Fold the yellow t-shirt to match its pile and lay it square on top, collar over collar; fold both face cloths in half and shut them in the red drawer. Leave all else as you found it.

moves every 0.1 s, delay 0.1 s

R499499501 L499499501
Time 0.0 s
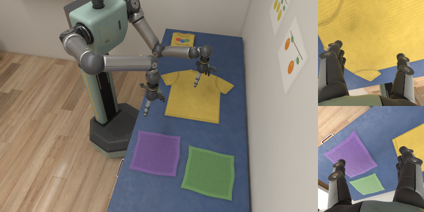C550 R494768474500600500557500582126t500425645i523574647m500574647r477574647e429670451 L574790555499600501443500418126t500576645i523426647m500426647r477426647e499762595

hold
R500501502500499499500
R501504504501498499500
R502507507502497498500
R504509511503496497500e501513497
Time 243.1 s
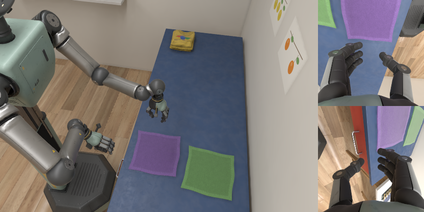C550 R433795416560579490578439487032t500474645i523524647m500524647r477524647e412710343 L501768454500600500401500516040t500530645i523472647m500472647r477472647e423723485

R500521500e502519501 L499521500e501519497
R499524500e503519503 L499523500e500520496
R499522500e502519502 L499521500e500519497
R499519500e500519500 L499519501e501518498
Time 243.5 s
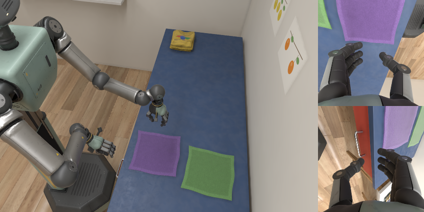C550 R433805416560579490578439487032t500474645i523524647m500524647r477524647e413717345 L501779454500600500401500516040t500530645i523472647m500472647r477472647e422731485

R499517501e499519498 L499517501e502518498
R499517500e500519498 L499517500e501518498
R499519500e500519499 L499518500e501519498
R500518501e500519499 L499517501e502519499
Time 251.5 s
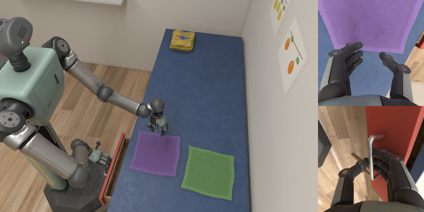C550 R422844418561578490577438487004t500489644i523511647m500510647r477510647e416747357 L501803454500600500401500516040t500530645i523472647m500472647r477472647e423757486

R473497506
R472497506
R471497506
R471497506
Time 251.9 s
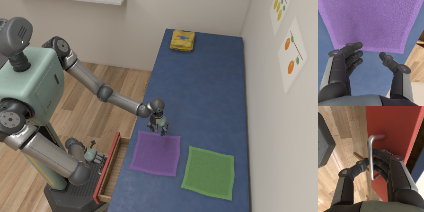C550 R414844419561578490577438487004t500489644i523511647m500510647r477510647e415750360 L501803454500600500401500516040t500530645i523472647m500472647r477472647e423757486

R472497505
R474497505
R476497505
R477497504500500500500
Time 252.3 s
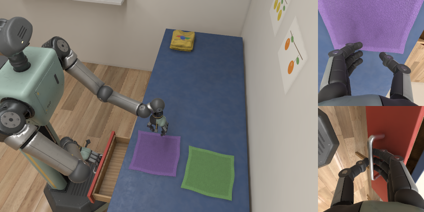C550 R406844421561578490577438487004t500489644i523511647m500510647r477510647e414752363 L501803454500600500401500516040t500530645i523472647m500472647r477472647e423757486

R479497504
R481497503
R484496503
R487496502
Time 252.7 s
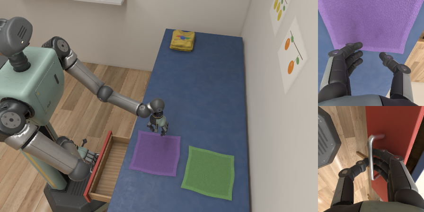C550 R401844421562578489577437487004t500489644i523510647m500510647r477510647e412754366 L501803454500600500401500516040t500530645i523472647m500472647r477472647e423757486

R489497501
hold
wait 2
R491496501
R489496502
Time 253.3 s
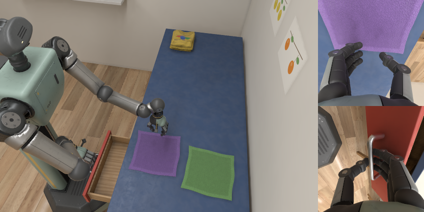C550 R400844422562578490577438487004t500489644i523511647m500510647r477510647e412755367 L501803454500600500401500516040t500530645i523472647m500472647r477472647e423757486

R487497502
R486497502
R485496502
R485496502
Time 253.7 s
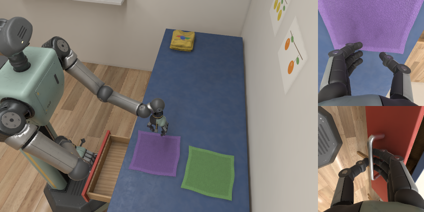C550 R399844422562578489577437487004t500489644i523511647m500510647r477510647e411755367 L501803454500600500401500516040t500530645i523472647m500472647r477472647e423757486

R486497502
R486497502
R485496502
R485496502
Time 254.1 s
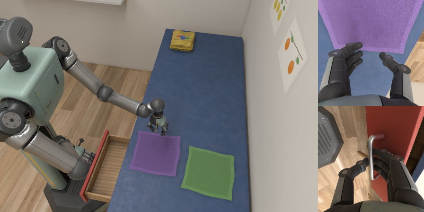C550 R396844422562578489577438487004t500489644i523511647m500510647r477510647e410756369 L501803454500600500401500516040t500530645i523472647m500472647r477472647e423757486

R486496502
R486496502
R486496502
R485496502
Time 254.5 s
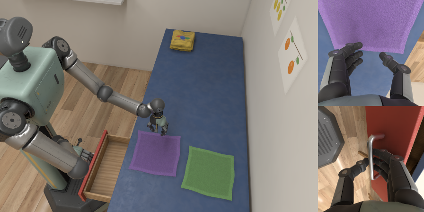C550 R394844423562578489577438487004t500489644i523511647m500510647r477510647e410757370 L501803454500600500401500516040t500530645i523472647m500472647r477472647e423757486

R485496502
R485496502
R486496502
R486496502
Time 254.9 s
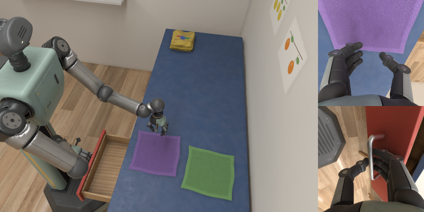C550 R391844423562578489577438487004t500489644i523511647m500510647r477510647e408758371 L501803454500600500401500516040t500530645i523472647m500472647r477472647e423757486

R486496502
R485496502
R485496502
R485496502
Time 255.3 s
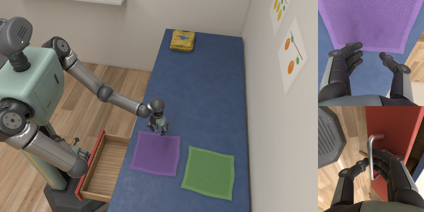C550 R389844424562578489577438487004t500489644i523511647m500510647r477510647e408759372 L501803454500600500401500516040t500530645i523472647m500472647r477472647e423757486

R485496502
R485496502
R486496502
R486496502
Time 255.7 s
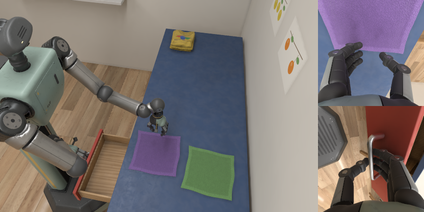C550 R386844424562578489577438487004t500489644i523511647m500510647r477510647e406760373 L501803454500600500401500516040t500530645i523472647m500472647r477472647e423757486

R486496502
R485496502
R485496502
R485496502
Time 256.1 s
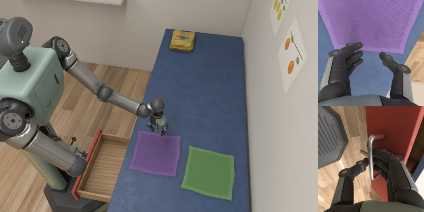C550 R384844424562578489577438487004t500489644i523511647m500510647r477510647e405761374 L501803454500600500401500516040t500530645i523472647m500472647r477472647e423757486

R486496502
R486496501
R486496501
R486496502
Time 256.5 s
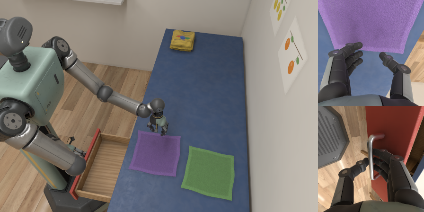C550 R381844425562578489577438487004t500489644i523511647m500510647r477510647e404762375 L501803454500600500401500516040t500530645i523472647m500472647r477472647e423757486

R487496501
hold
hold
hold
R499499500500500500500
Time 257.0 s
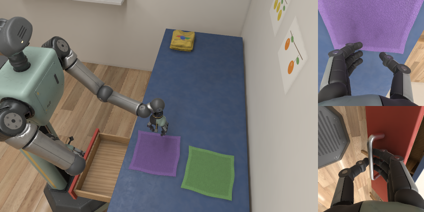C550 R380844425562578489577438487004t500489644i523511647m500510647r477510647e403763376 L501803454500600500401500516040t500530645i523472647m500472647r477472647e423757486

hold
hold
R497498500
R499500500 L499499500
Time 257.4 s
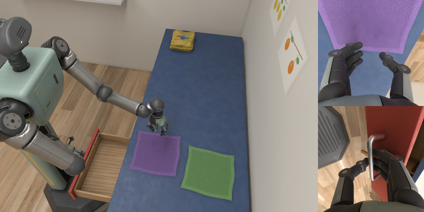C550 R380845425562578489577437487002t500489643i523509647m500509647r477509647e403762376 L501802454500600500401500516040t500530645i523472647m500472647r477472647e423757485

hold
hold
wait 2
R493494501t500510496i500494498m500494498r500494498
R490492501501499501500t500501500i500499500m500499500r500499500
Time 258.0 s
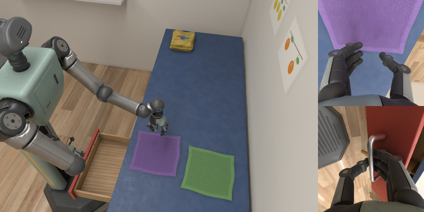C550 R381846425561578489577438487000t500491643i523506646m500507646r477506646e403762376 L501802454500600500401500516040t500530645i523472647m500472647r477472647e423757485

R489492501t500500499i500500499m500500499r500500499
Rt500502499i500498499m500498499r500498499
R491494501t500502498i500497498m500497498r500497498
Rt500503499r500496498
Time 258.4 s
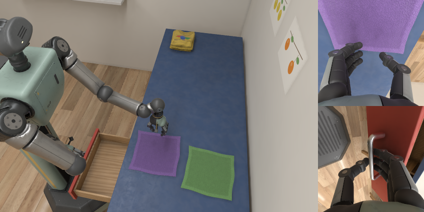C550 R380844425561579490578438488006t500488644i523512648m500511648r477511648e404762376 L501803454500600500401500516040t500530645i523472647m500472647r477472647e423757486

R493495502t500500498i500497497m500498497r500498497
Rt500495499i500502497m500502497r500502497
R494497501t500489500i500507497m500507497r500508497
R496498501500500501500t500489501i500507497m500507498r500508498
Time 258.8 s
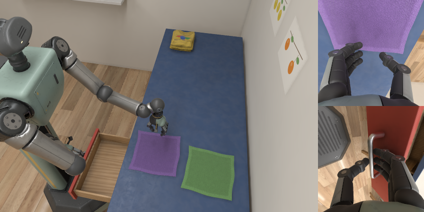C550 R379843425561579490578438488010t500487643i523515647m500514647r477514647e404762376 L501802454500600500401500516040t500530645i523472647m500472647r477472647e423757485

Rt500493501i500506498m500506499r500507499
Rt500498501i500502501m500503501r500503501
Rm500500502r500500502
hold
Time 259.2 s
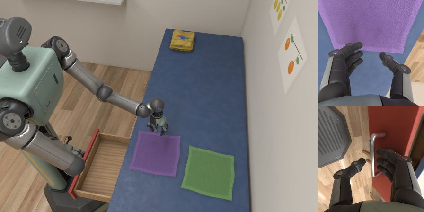C550 R378843425560579490578439488026t500477644i523522645m500521645r477522645e403762375 L501802454500600500401500516040t500530645i523472647m500472647r477472647e423757485

Ri500499501
R500500499r500499500
hold
hold
hold
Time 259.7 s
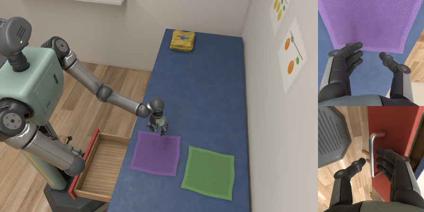C550 R378843425560579490578439488025t500478645i523521647m500521647r477521647e403762375 L501802454500600500401500516040t500530645i523472647m500472647r477472647e423757485

R501498501501500501500t500499500m500501500r500501500
R501497501501501502500i500501500
R499493501501501503500
R495488501501500503500t500498500i500502500m500502500r500501500
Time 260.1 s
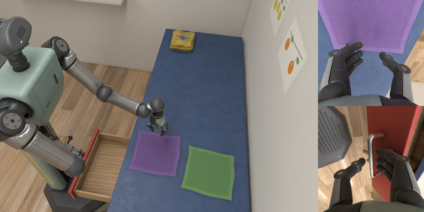C550 R379842425558581490579441486026t500477645i523521647m500521647r477521647e404762374 L501802454500600500401500516040t500530645i523472647m500472647r477472647e423757485

R495485500500500503500r500501500
R497483499500500504500r500501500
R499481499501500505500t500499500i500501500m500501500r500501500
R501478498501500505500t500499500i500502500m500501500r500502500
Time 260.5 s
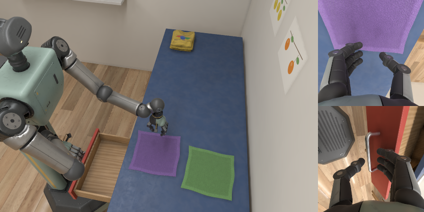C550 R377835425553584491583446486029t500476645i523523647m500523647r477522647e404761369 L501802454500600500401500516040t500530645i523472647m500472647r477472647e423757485

R501477497501500505500t500499500m500501500
R502477497501500505500t500499500m500501500e496495475
R504478497501500505500t500499500m500501500e493496472
R506479496501500506500t500498500i500501500m500502500r500501500e491495471
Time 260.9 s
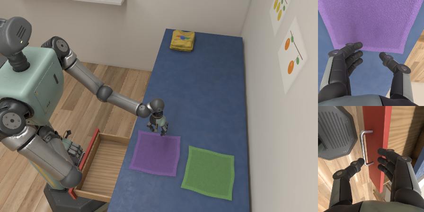C550 R378826424546588492587453485031t500475645i523524647m500524647r477524647e404759360 L501802454500600500401500516040t500530645i523472647m500472647r477472647e423757485

R513480494501500506500
R522481493501500506500
R529482491502500507500i500501500r500501500
R533482490502500507500t500499500i500501500m500501500r500502500
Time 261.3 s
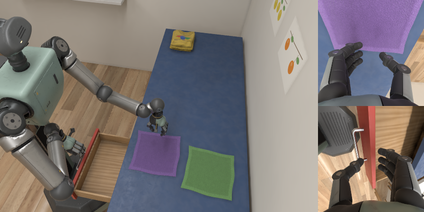C550 R386817422537593494591463485035t500473645i523525647m500525647r477525647e399756345 L501802454500600500401500516040t500530645i523472647m500472647r477472647e423757485

R536483489501500506500
R536485489501500506500
R538487490501500505500
R539488490501499504500t500499500i500501500m500501500e470514509
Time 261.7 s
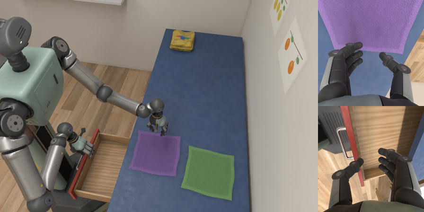C550 R402810417527596496595473483036t500472645i523526647m500526647r477527647e379758332 L501802454500600500401500516040t500530645i523472647m500472647r477472647e423757485

R541489491501499504500e480517518
R543489491501500504500e489518526
R545489491500501504500
R547490491500500504500t500499500i500501500
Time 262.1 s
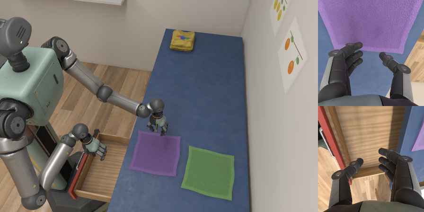C550 R420805413520598497596479484037t500472645i523527647m500527647r477527647e368765338 L501802454500600500401500516040t500530645i523472647m500472647r477472647e423757485

R548491492501500505500
R547492492501500505500
R547493492501500504500
R546495492501500504500m500501500r500501500
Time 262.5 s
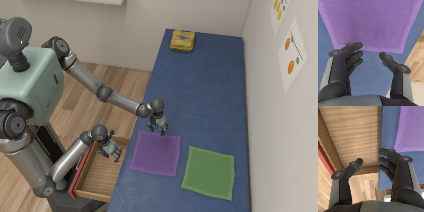C550 R442801409513599498598487483038t500471645i523527647m500527647r477527647e373771353 L501802454500600500401500516040t500530645i523472647m500472647r477472647e423757485

R544497492500500503500
R541498492500500503500
R539499493501500502500
R538499494501500502500
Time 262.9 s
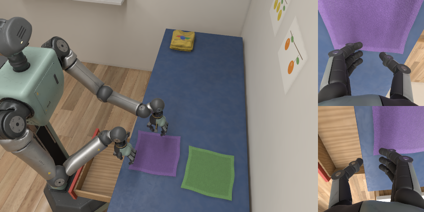C550 R461800406507600499598493483039t500471645i523527647m500528647r477527647e384771365 L501802454500600500401500516040t500530645i523472647m500472647r477472647e423757485

R538499493500500502500
R537500493500500502500
R537501494
R536501495500500501500
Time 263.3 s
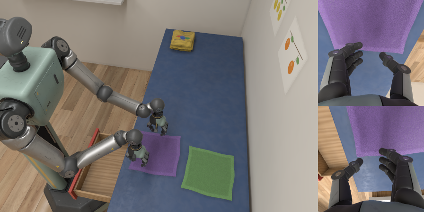C550 R478800404503600500599497483039t500471645i523527647m500528647r477528647e395767375 L501802454500600500401500516040t500530645i523472647m500472647r477472647e423757486

R532501495500500502500
R527501496
R521500497501500500500
R514500498
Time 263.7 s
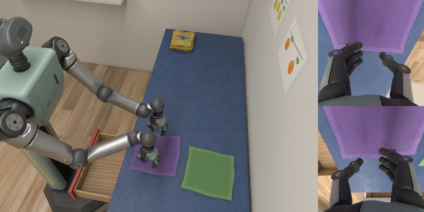C550 R492801402500600500599500483039t500471645i523527647m500528647r477528647e406761383 L501802454500600500401500516040t500530645i523472647m500472647r477472647e423757486

R506500499500500500500
hold
hold
hold
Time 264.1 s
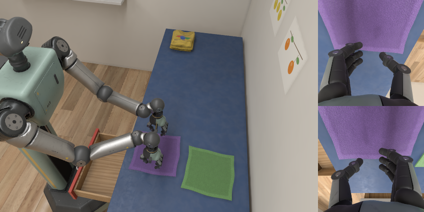C550 R495801402500600500599500483039t500471645i523527647m500528647r477528647e409758385 L501802454500600500401500516040t500530645i523472647m500472647r477472647e423758486

R499499500
hold
R498498500
hold
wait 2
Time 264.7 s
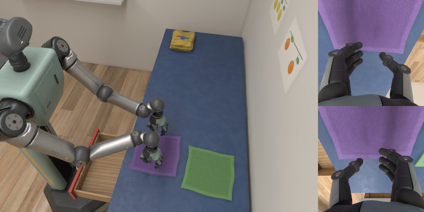C550 R495801402500600500599500483039t500471645i523527647m500528647r477528647e409759385 L501802454500600500401500516040t500530645i523472647m500472647r477472647e423757486

R499501500 L499500500
R500503500 L500503499
R501504500 L500504499
R501503501 L499504499
R501503501 L500504499
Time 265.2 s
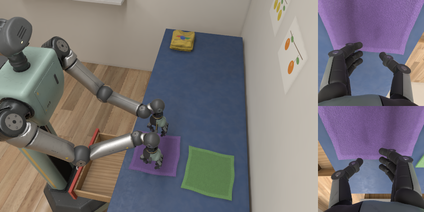C550 R495803402500600500599500483039t500471645i523527647m500528647r477528647e409758386 L501804454500600500401500516040t500530645i523472647m500472647r477472647e422757485

R500504501 L500505499
R500504501 L500504499
R501504500500499500500 L499504499
R501504500 L499504499
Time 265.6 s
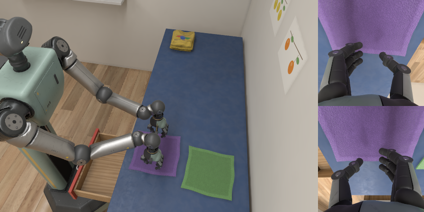C550 R496805402500600500599500483039t500471645i523527647m500528647r477528647e409758387 L501806453500600500401500516040t500530645i523472647m500472647r477472647e422758483

R500504500 L500505499
R500504500 L500505499
R500504500 L500504499
R500504501 L499504500
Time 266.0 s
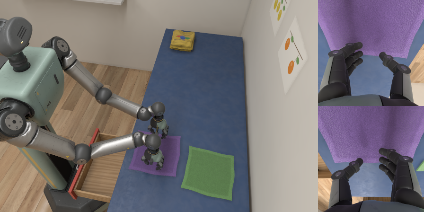C550 R497807402500600500599500484039t500471645i523527647m500528647r477528647e410758388 L502809453500600500401500516040t500530645i523472647m500472647r477472647e421758481

R499504501 L499504500
R499504500 L499505500
R499504500 L499505499
R499504500 L499504500
